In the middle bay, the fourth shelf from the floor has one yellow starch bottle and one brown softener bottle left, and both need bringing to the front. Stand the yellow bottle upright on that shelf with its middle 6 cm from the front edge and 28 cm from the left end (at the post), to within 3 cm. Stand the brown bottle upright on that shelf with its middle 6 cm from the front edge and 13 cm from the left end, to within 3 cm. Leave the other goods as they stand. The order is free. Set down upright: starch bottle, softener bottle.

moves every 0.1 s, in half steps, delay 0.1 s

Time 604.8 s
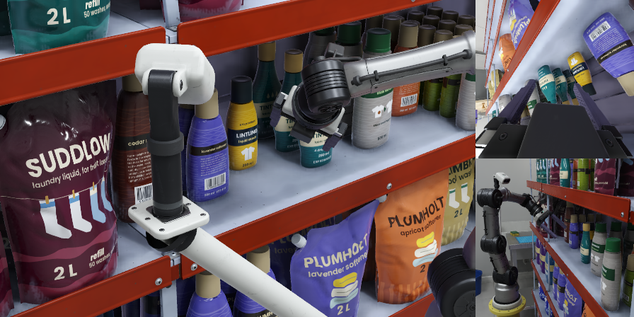C526 R524628538495562578410464523080e600579491

hold
R500500500497504507500
R503500499490510520500
R504502501482516534500
R505502504476522542497
R502502505475526546500
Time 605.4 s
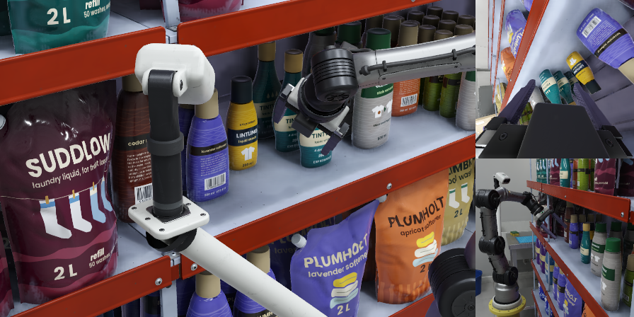C526 R525628538490568572420451535079e603580490

R500502506472528547500
R496502509472528547500
R493500512472528547497
R490498513474528548500
R486494514475528550500
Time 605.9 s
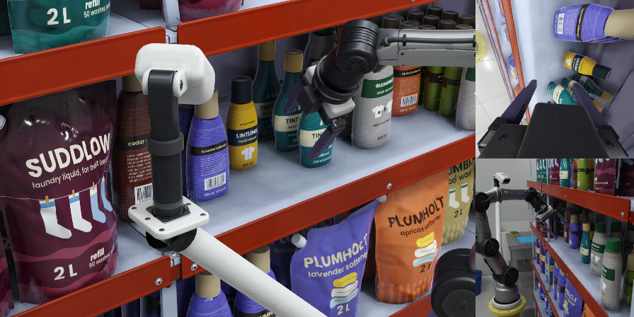C526 R524629540476577559456437564074e609582482

R484490513477528551500
R481488516478528549500
R480486518480526550500
R479484520482528549496
R479482524482528549500
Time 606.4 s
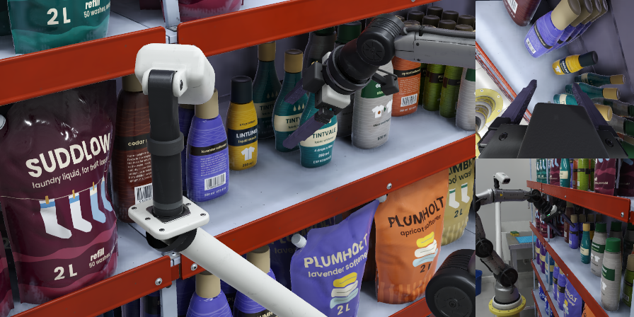C526 R519626545452571552511446584074e610584473

R481480527484528550500
R484478528486528550500
R484478530487528549500
R485478533488528547500
R487482532488524545497
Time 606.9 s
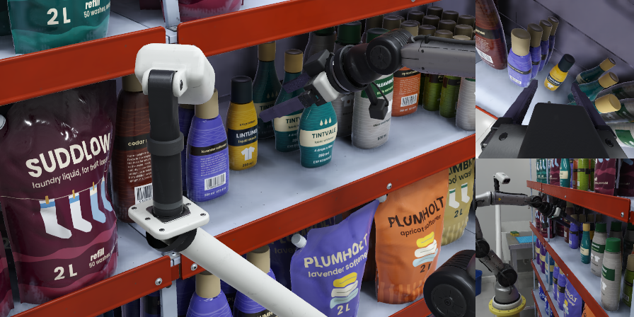C526 R514620553437552558553474581070e608585468

R491484529491520539500
R492484525492516531500
R493490517495510522500
R496494511499506513500
R498496506500504506500
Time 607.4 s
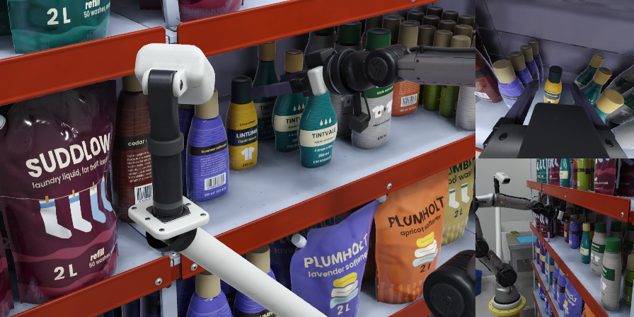C526 R511616559433537565569498572067e605584468

hold
hold
R497502503500500500500
R485508516
R470516531
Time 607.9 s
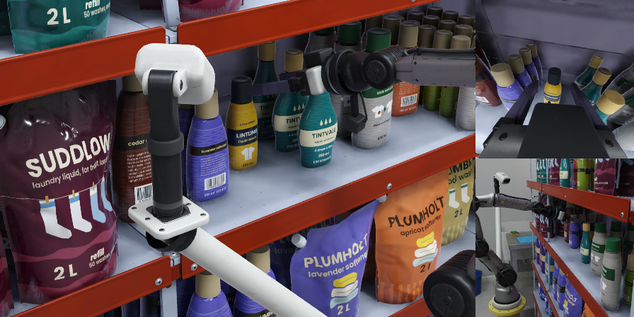C526 R510616561433536565570500572067e604584469

R458524541
R453526548
R459524544
R466518536
R471514529499500502500e471508529
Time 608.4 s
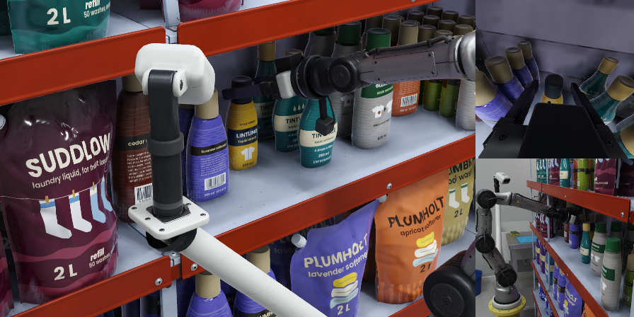C526 R499622572433536565570500571067e592581480

R476512523e478516523
R488508513500500500500
hold
R500500500
R500500500500500500460
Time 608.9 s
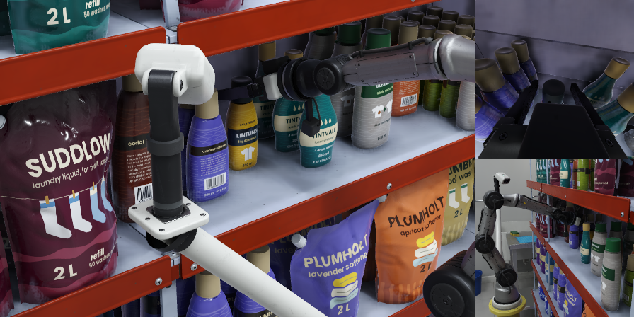C526 R495624576434536565570500571067e587582486

R500500500500500500460
R500500500500500500460
R500500500500500500460
R500500500500500500490
R500500500500500500490
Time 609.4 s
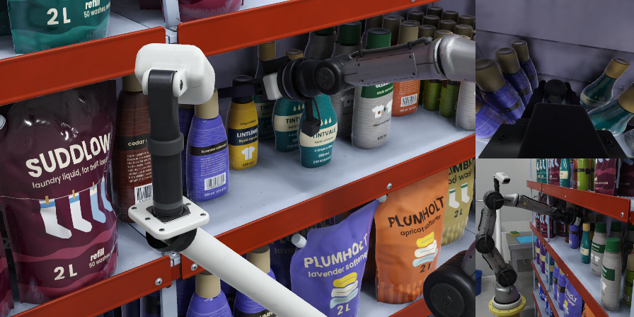C526 R495624576433536565570500571037e587582486

R500498500500500500490
R500494500
R500490500
R500484500
R500486500e500488500
R500490500
hold
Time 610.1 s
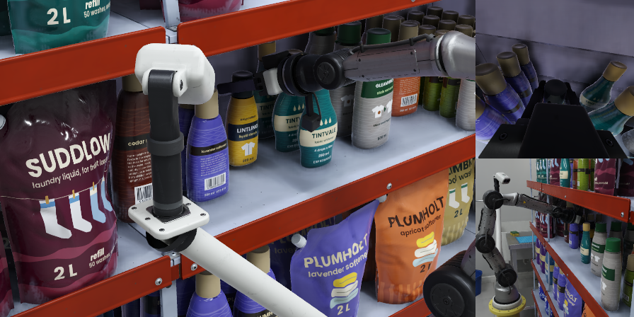C526 R495622576434536565570500571037e587581485

hold
hold
R522498483
R544498466500502500500
R557498456
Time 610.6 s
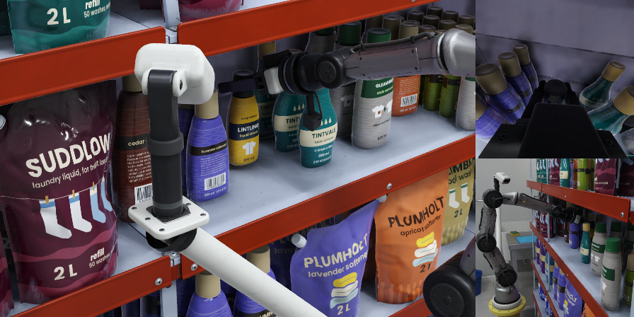C526 R497622575434536566570500571037e589581484

R563500450498504499500
R569500448
R565500451500504500500
R557504456
R547508465500502500500
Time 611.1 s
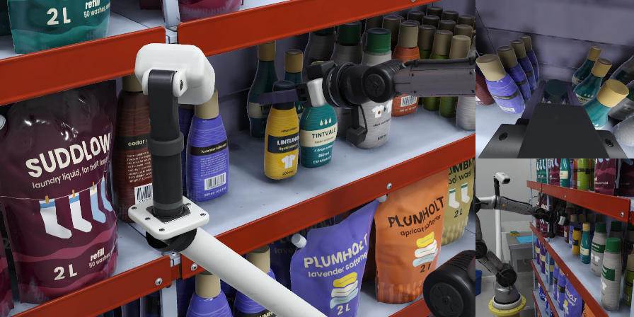C526 R514622561435536567572500569037e605586467

R527514481
R509516493
R500512500
R500504500500500500530
hold
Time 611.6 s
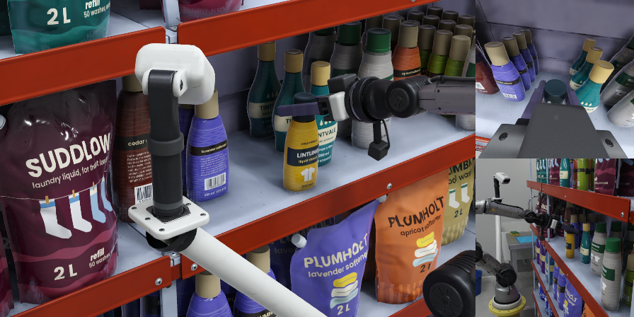C526 R521624556436535568573500568037e610590461

hold
hold
hold
hold
R518494481502500501500
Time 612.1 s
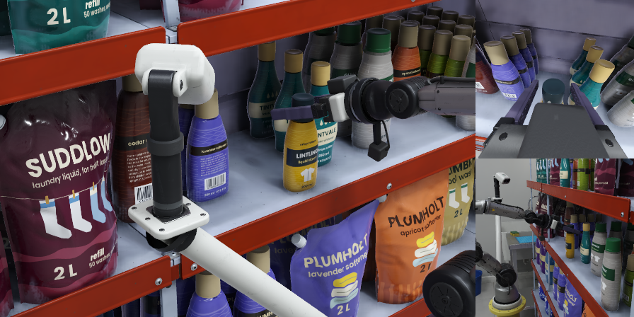C526 R521625556436535568573500568067e610590461

R538488459505500504500
R548480440508498507500
R546474428510494508500
R513462425511484511500
R475454427510474513503e574528526
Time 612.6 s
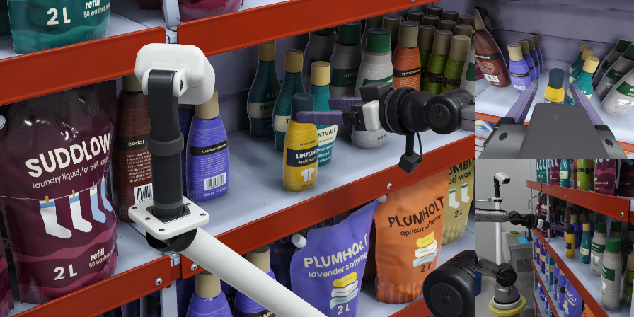C526 R531619542432527568570500571067e623601448

R455452430510468513500e565512559
R448450431510466513500e553506571
R448450431509466515500e540504577
R445454434507466514500e523498576
R429458446506470513500e492486572
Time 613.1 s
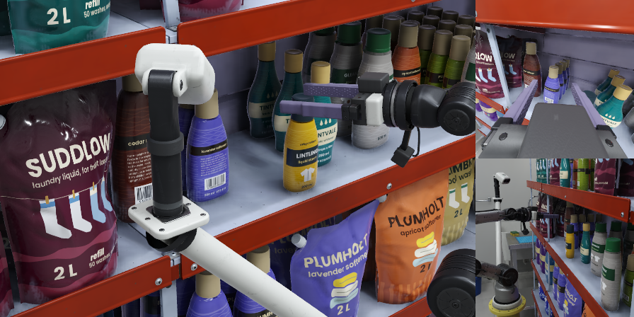C526 R518606523412512546546500589070e638606461

R416464462504474512500e461476564
R410480487503484508500e436478547
R411494512e421490535
R411500522e414498530
R412502527e413502529
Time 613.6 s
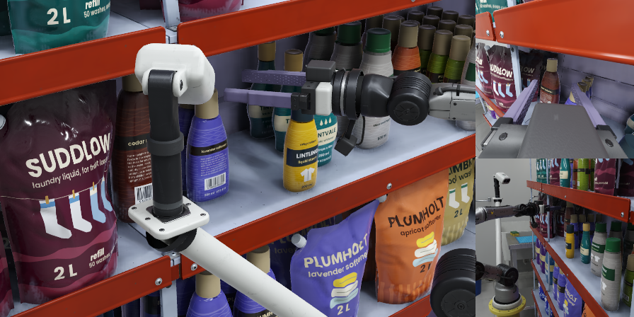C526 R498600519405504532532500595070e626601476

R420504526500500500500e420504526
R436502524e436502519
R456502519e454502514
R471502512e471502508
R487500506
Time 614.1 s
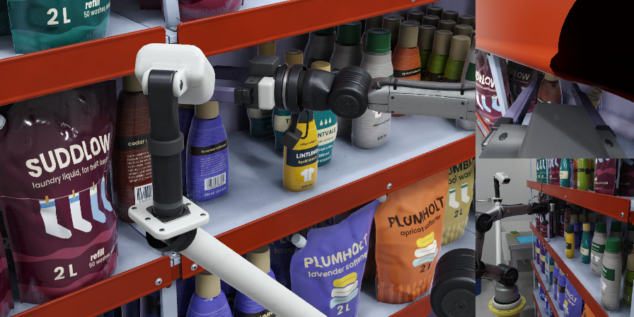C526 R478600524405504531531500595070e607602482

R497500503
hold
hold
R476500505e477510508
R452500511499500502500e455518516
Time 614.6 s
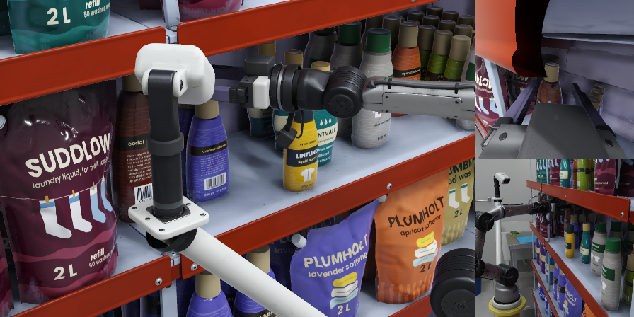C526 R476600525405504531531500595070e605601483

R436500513e440516521
R431500515501498503500e433510522
R438502516e441504519
R451502515
R461498512
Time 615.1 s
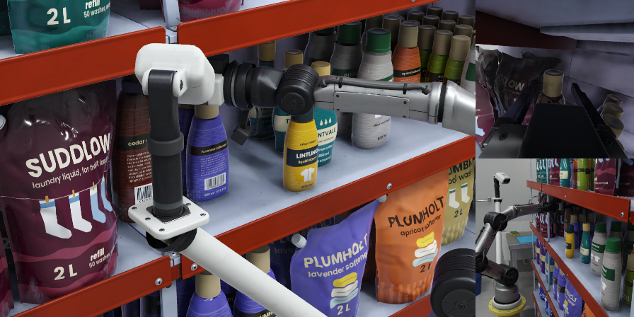C526 R459600529405503530530500595070e590604488

R468500511
R480500507
hold
hold
R500500500500500500460
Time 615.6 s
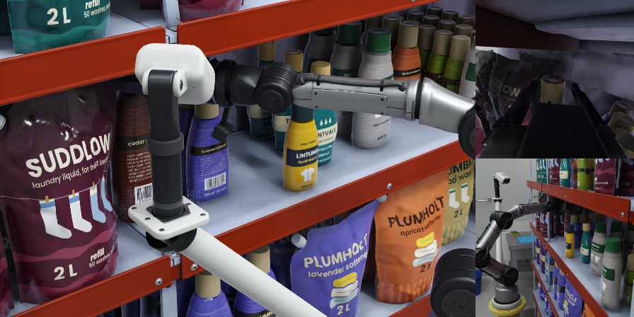C526 R453600531405503530530500595070e582604490

R500502500500500500460
R500500500500500500460
R500500500500500500460
R500502500500500500490
R502500501500500500490
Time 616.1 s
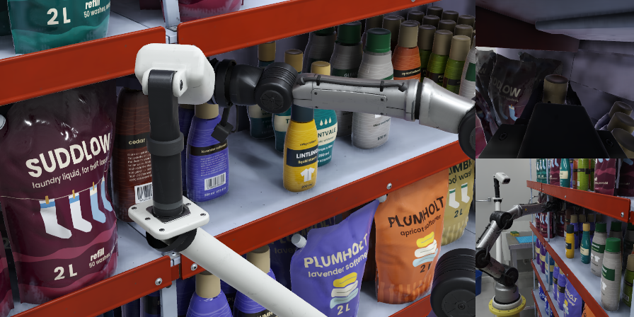C526 R453600531405503530530500595039e582604490

R502500501500500500490
R500496500
R500492500
R501486498
R503480499500500500500
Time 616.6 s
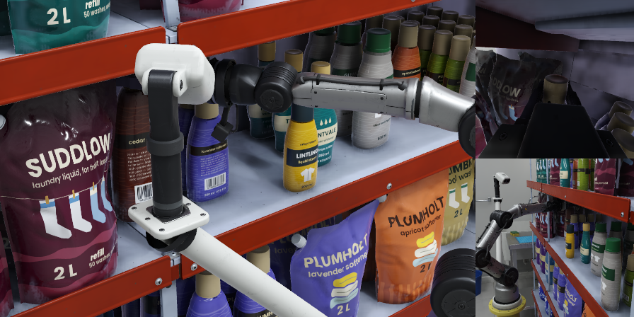C526 R453600531405503530530500595039e582603490

hold
hold
R501490498
hold
hold
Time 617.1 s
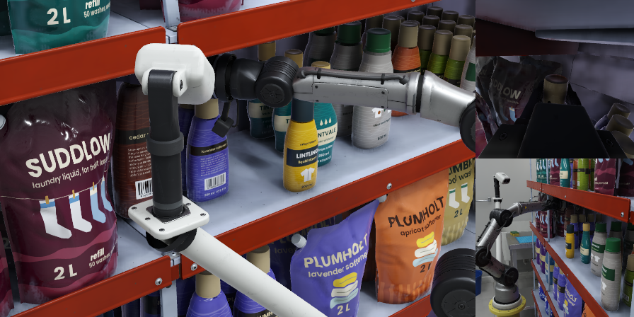C526 R453598531405503530530500595039e583602490

R500496500
hold
R512496492
R531498478500498500500
R550496468500496500500e556484484
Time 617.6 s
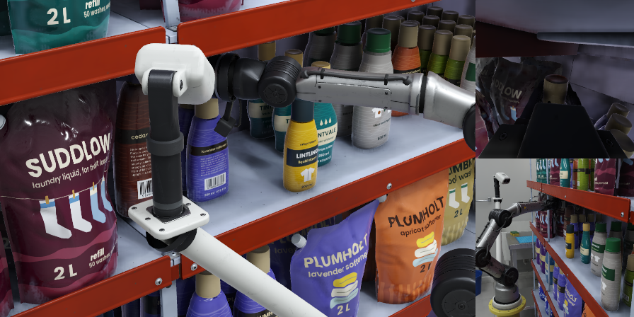C526 R455598530405503530530500595039e584602490

R563498463499496497500e568480480
R572496471
R577496490500504500500
R577498512500510500500
R576498526500514500500
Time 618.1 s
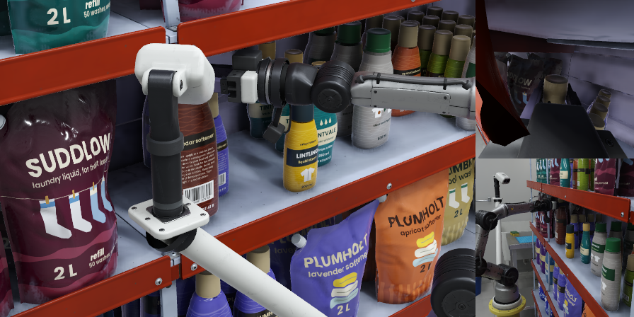C526 R472598524404503529529500596039e602601485

R569500532500514500500e547502469
R557504530500512500500e536486469
R539510522500508500500e522490479
R517514511
R503512503
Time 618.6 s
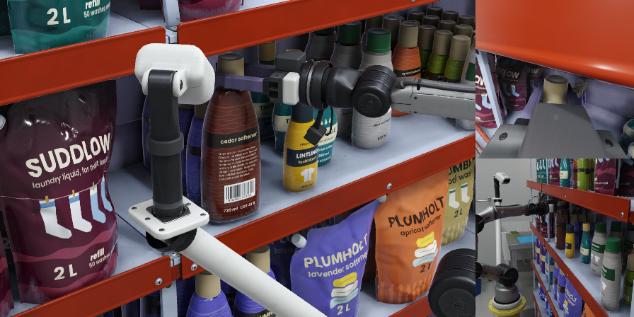C526 R489600531408503539539500592039e613602477

hold
R497506501498500499532
hold
hold
hold
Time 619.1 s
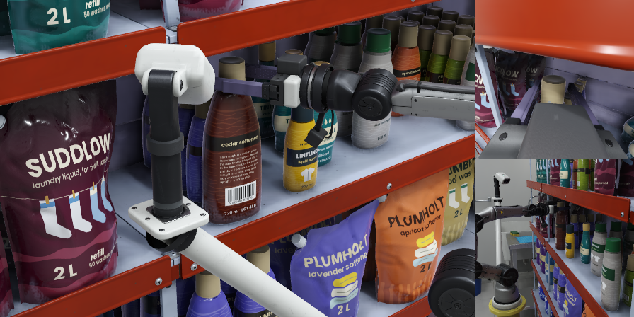C526 R489600531408503539539500592063e613602477

R500504500
hold
hold
hold
R521502491500500496500
R542500482499502493500e543492485
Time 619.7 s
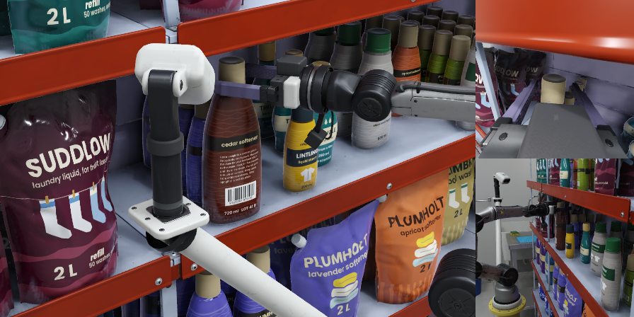C526 R489601531408503539539501592071e613602477

R560498475497500492500e559484476
R570502470496500490500e569488474
R574502467496500488500e571508475
R570500470496500488500e563526478
R555500477495500491500
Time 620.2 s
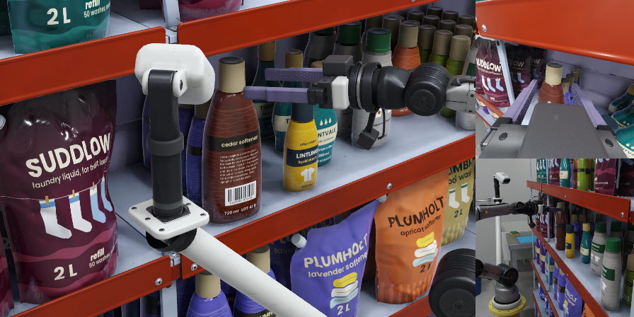C526 R508601523409513540540499592071e630601471

R536500485496500494500
R518500492
hold
R500502500
hold
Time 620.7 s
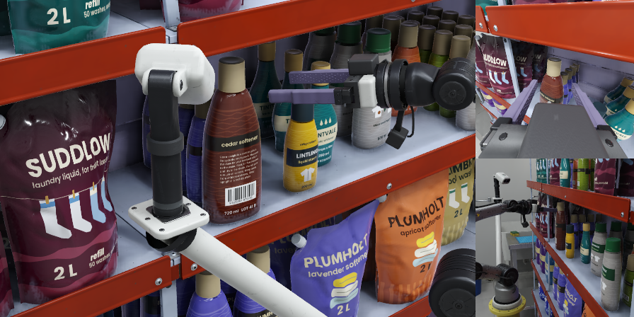C526 R514601520410517540540500591071e637605468

hold
R500500500
hold
hold
hold
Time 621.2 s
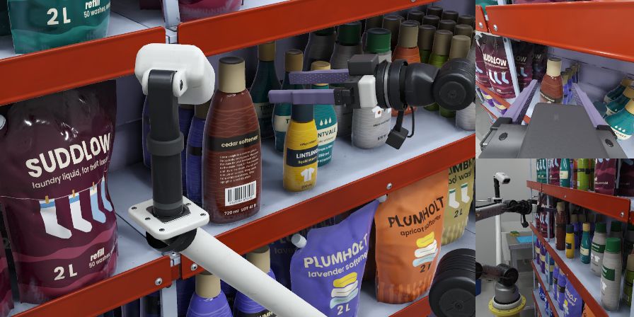C526 R515601520410517540540500591071e637605468

hold
hold
hold
hold
hold
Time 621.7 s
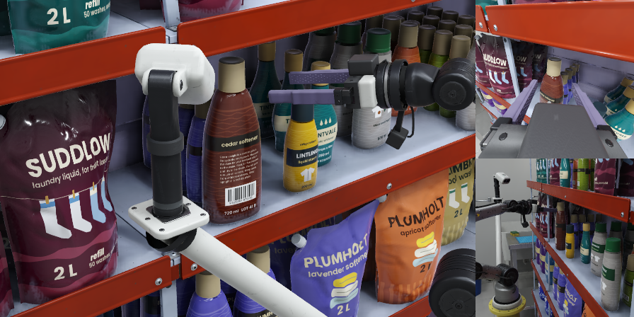C526 R515601520410517540540500591071e637605468

done
